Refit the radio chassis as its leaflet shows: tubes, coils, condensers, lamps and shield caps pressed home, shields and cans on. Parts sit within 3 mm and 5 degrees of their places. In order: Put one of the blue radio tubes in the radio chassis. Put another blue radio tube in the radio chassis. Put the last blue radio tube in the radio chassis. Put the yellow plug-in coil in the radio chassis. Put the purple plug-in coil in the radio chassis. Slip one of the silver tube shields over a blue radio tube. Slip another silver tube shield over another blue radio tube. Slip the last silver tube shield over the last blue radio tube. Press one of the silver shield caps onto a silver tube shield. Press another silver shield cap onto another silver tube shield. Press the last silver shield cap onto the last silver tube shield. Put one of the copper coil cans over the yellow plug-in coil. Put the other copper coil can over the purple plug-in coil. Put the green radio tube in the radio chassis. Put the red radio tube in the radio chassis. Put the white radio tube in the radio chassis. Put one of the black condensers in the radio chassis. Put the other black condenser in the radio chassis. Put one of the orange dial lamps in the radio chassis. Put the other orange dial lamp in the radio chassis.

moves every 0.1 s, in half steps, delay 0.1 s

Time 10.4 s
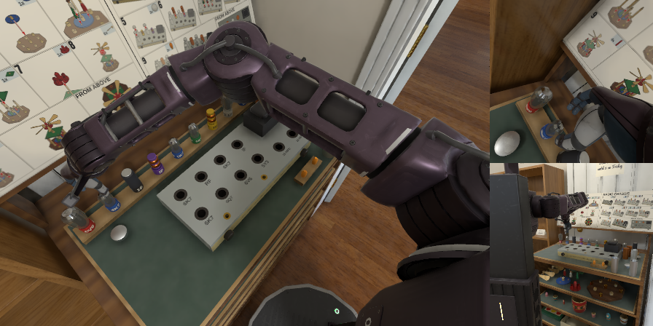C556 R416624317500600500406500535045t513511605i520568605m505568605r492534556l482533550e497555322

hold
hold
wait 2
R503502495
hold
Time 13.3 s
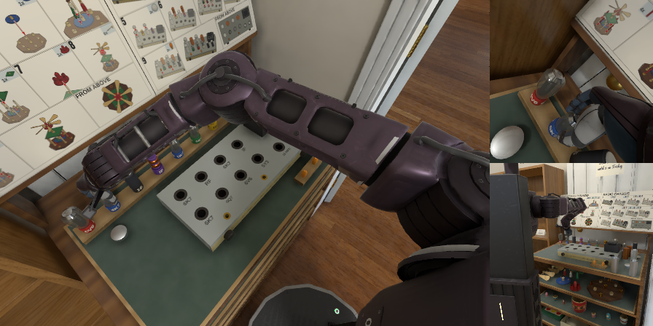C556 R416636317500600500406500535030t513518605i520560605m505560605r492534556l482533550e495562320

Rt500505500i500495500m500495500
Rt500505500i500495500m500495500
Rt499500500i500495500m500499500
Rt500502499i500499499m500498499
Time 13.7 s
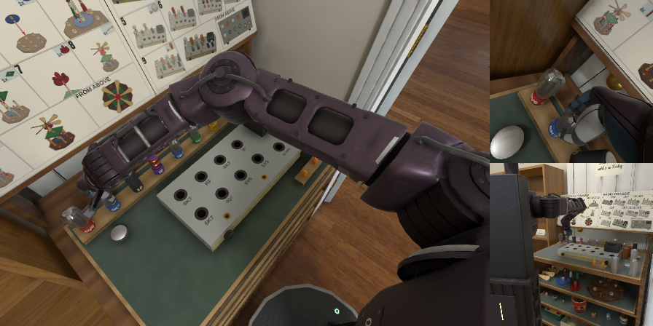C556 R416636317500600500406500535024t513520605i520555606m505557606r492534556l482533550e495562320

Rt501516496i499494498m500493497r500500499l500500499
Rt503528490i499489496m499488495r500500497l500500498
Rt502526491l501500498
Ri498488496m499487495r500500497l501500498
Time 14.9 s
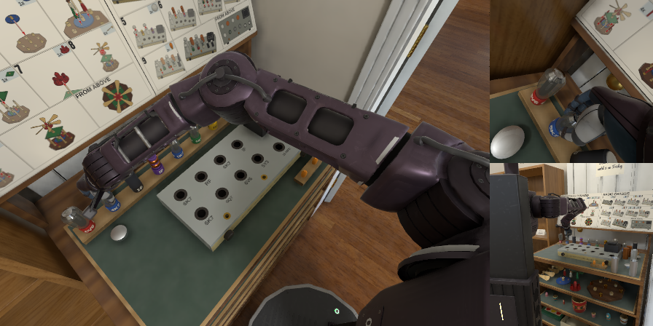C556 R416636317500600500406500535020t513523604i520554605m504556605r492534549l482533544e496562320

R517458498500496500500m500484493r499501499
R541442500500490500500t503530487l500501499
R571442505500484500500t503531486i498484494m500483493
R595454506498478499500t503532486i498483494r500501499
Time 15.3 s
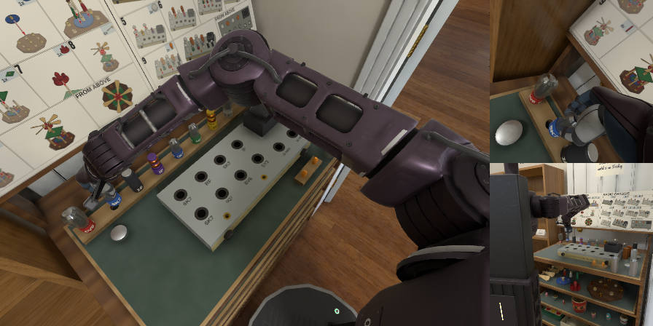C556 R423626318499600500405499530020t513523604i519555605m505556605r491535548l482535543e503555328

R611470506499472497500
R618480501501470498500m499483492
R616494497501472498500
R608506498499476497500
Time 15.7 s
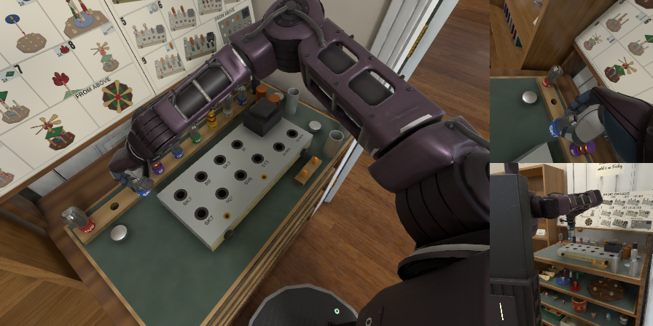C556 R446621319499600501401499511020t513523604i520554605m505556605r491536547l482535543e523552341

R589514496497482496500e613528544
R564516496499488497500e588532530
R540514494499492497500
R519508494
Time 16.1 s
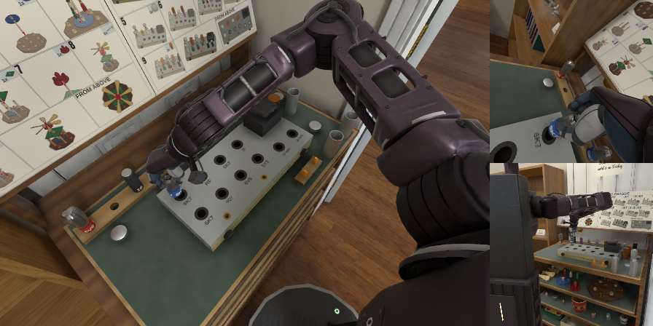C556 R460623320499600500400499502020t513523604i520554605m505556605r491536547l482535542e537556346

R506506494
hold
hold
hold
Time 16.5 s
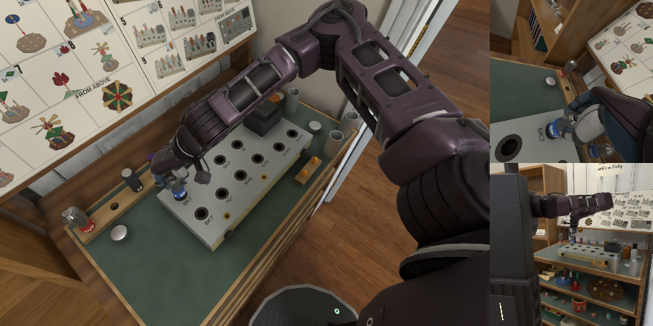C556 R460623320500600499400500501020t513523604i520554605m505556605r491536547l482535542e537556347

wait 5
R499506497
R499508497
R499508497
R500508496
R501516494
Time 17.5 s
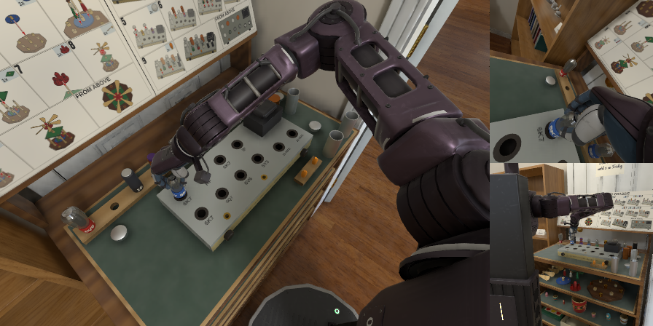C556 R460624320500600499400500501020t513523604i520554605m505556605r491536547l482535542e537556347

R501524494
R501528494
R501526494
R501524494
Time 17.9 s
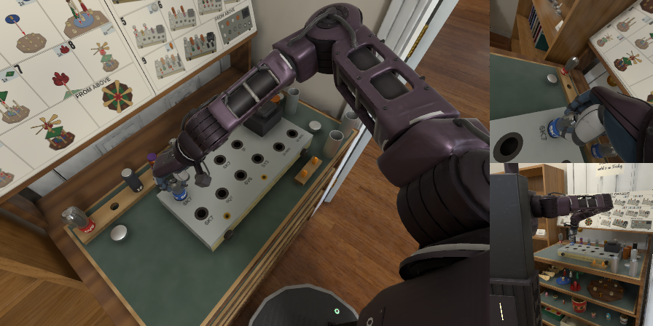C556 R460627320500600500400500501020t513523604i520554605m504556605r491536547l482535542e536558346

R500526496501500498500
R501526498
hold
R499526497
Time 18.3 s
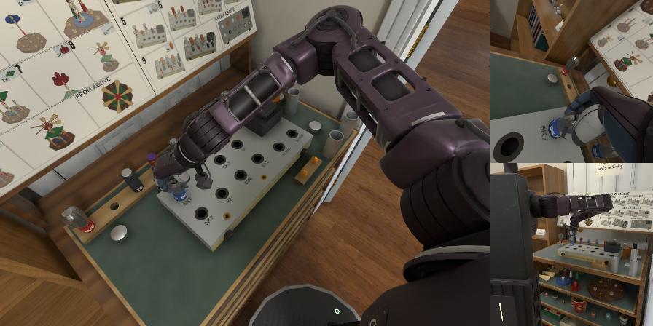C556 R460628320499600500400499501019t512523604i520554605m504555605r491536547l482535542e536559346

R499524497
R502510496
R500496496
R500494496
hold
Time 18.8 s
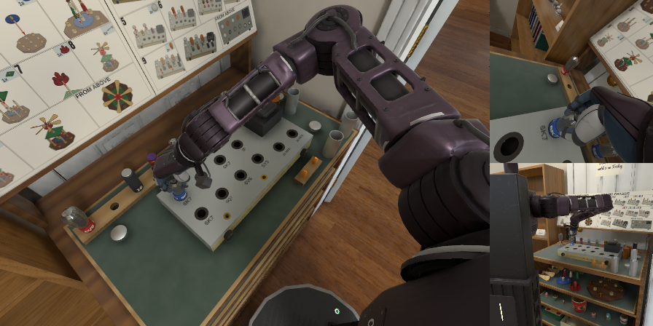C556 R460627320500600500400500501020t513522604i520554605m504555605r491536547l482535543e537558347

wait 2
Rt501518495i499492498m500492497
R500498496t500501500i500499500m500499500
Rt500498500i500502500m500502500
Rt500497500i500504500m500504500
